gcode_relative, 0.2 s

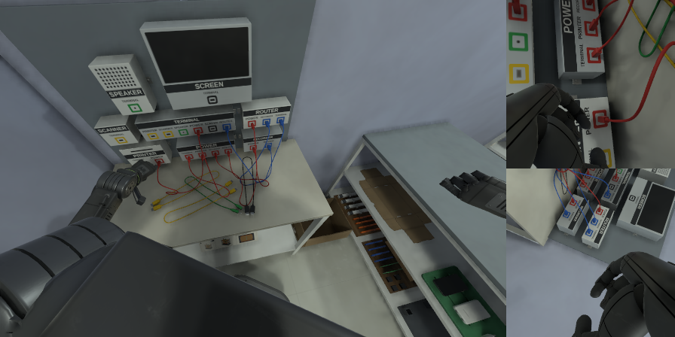R 501 -359 1193, 90 -8 -42, 9 100 0, 13, tips 15 22 90, 15 57 91, 6 36 62, -8 34 55, -18 33 50. L 341 567 982, 11 64 -76, -99 17 0, 14, tips 15 -20 91, 14 -58 92, 6 -37 62, -8 -34 55, -18 -33 50. Base. Head 21 52. Camera 121 26 1533, 58 22 -79, 35 -94 0

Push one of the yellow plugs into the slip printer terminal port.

T1 G91 G1 X0.0 Y0.0 Z0.0 A0.0 B0.0 C0.0 S13.2
T2 G91 G1 X-13.0 Y2.6 Z-25.6 A-0.6 B-0.3 C10.9 S14.6
